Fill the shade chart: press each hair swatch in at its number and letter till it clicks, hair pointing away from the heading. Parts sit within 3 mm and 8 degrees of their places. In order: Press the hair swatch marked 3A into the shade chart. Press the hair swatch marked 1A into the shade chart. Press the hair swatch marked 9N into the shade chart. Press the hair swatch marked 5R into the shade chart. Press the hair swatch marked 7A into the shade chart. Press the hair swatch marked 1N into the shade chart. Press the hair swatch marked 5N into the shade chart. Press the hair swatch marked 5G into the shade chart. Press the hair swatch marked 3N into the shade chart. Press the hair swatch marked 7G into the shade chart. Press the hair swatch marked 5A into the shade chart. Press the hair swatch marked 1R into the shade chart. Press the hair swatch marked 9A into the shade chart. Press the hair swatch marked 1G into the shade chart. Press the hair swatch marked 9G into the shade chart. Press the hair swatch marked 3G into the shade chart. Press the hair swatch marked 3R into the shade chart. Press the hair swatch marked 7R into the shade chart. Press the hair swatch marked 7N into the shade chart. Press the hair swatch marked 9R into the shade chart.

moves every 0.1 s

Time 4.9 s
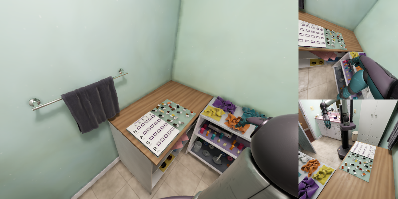C538 R614620330500600500492500600096t515488623i521606624m504606625r487607622l472604602e545539263

B518461534
B521455539
B524449544
B526445548
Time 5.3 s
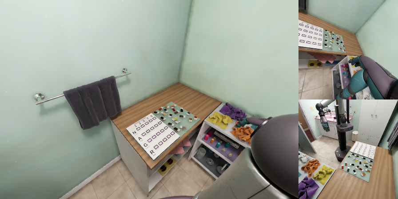C538 R613621330500600500492500600096t515488623i521606624m504606625r487607622l472604602e544539263

B528441552
B529438554
B530436557
B531435558
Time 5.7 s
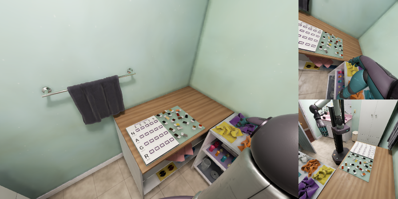C538 R613621330500600500492500600096t515488623i521606624m504606625r487607622l472604602e546539264

B532434558
B532435557
B531437556
B529440553
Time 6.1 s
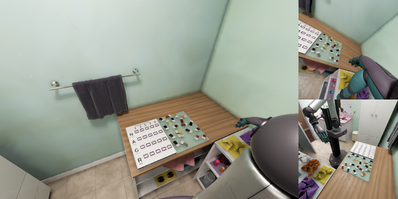C538 R613621330500600500492500600096t515488623i521606624m504606625r487607622l472604602e546539264

B526443550
B524447546
B522453542
B519459536
